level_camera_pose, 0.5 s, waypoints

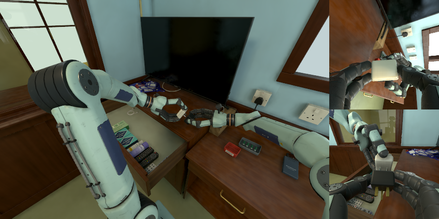R 153 459 564, -89 25 39, 43 12 90, 43, tips 0 -36 176, 15 29 178, -15 29 178. L 88 440 587, 89 44 13, 46 -88 -12, 54, tips 0 39 176, 15 -37 178, -15 -37 178. Camera 790, 0 58 81, 100 0 0
R538615391411525539543512590043t500500500i500500500m500500500 L522610397589544513546412488054t500500500i500500500m500500500

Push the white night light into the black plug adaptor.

R538615391411525539543512590028t500521494i500483495m500483495 L524611396589544513546412488039t500479495i500517496m500518496
